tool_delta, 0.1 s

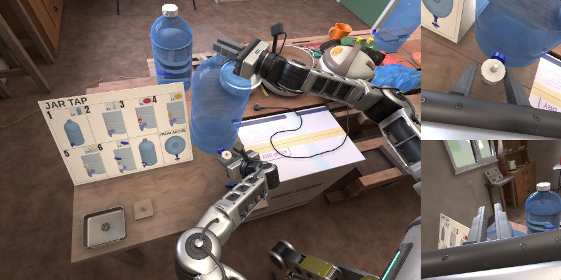R 52 344 546, -85 1 52, 52 0 85, 14. L 113 680 393, -42 65 64, 84 0 55, 44. Base. Camera 759, 7 82 56, 100 -8 0

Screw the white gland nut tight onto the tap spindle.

R480501504500498500501 L504502502518500484500 B500500500
